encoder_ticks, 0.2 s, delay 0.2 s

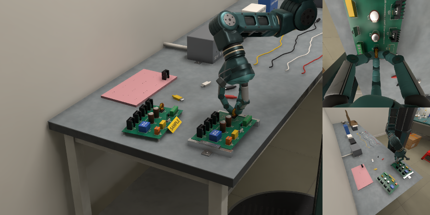R joints -43 -13 113 41 -98 97, 190 201 55, -1 -1 -100, 68 -74 0, 6, tips 0 -12 153, 11 6 154, -7 4 152. Torso joints 780. Base. Camera -13 1522 763, 27 -84 -47, -96 -29 -4
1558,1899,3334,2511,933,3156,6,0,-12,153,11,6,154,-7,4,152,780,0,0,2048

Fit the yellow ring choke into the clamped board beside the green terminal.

1561,1900,3330,2513,929,3156,0,0,-7,151,3,2,151,-2,2,149,780,0,0,2048
